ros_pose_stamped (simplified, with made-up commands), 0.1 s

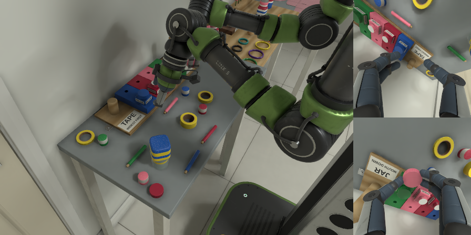R 527 -116 102, -4 4 -100, -61 79 6, 30, tips 0 -24 145, 12 23 146, -12 22 147. L 487 163 166, 44 -18 -88, -39 84 -37, 47, tips 0 33 145, 12 -31 146, -12 -32 146. Base. Camera 135 650 689, 35 -59 -72, -84 -53 3
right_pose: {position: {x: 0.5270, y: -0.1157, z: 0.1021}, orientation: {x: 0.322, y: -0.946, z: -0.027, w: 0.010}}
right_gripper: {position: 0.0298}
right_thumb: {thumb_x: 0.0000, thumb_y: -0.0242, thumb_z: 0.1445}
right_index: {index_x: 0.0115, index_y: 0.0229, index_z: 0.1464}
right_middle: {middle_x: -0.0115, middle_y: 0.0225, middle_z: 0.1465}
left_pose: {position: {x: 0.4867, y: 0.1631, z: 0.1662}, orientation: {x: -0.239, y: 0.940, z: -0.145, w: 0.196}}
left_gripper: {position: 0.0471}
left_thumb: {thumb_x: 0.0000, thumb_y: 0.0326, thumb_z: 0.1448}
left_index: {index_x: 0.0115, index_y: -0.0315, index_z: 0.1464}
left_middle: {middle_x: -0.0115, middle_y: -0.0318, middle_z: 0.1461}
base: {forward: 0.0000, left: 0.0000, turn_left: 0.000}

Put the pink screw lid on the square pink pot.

right_pose: {position: {x: 0.5565, y: -0.0782, z: 0.1116}, orientation: {x: 0.552, y: -0.833, z: -0.022, w: 0.011}}
right_gripper: {position: 0.0149}
right_thumb: {thumb_x: 0.0000, thumb_y: -0.0062, thumb_z: 0.1385}
right_index: {index_x: 0.0115, index_y: 0.0081, index_z: 0.1417}
right_middle: {middle_x: -0.0115, middle_y: 0.0056, middle_z: 0.1406}
left_pose: {position: {x: 0.4514, y: 0.2173, z: 0.1715}, orientation: {x: -0.467, y: 0.826, z: -0.202, w: 0.244}}
left_gripper: {position: 0.0472}
left_thumb: {thumb_x: 0.0000, thumb_y: 0.0327, thumb_z: 0.1448}
left_index: {index_x: 0.0115, index_y: -0.0317, index_z: 0.1464}
left_middle: {middle_x: -0.0115, middle_y: -0.0321, middle_z: 0.1461}
base: {forward: 0.0000, left: -0.0001, turn_left: 0.000}
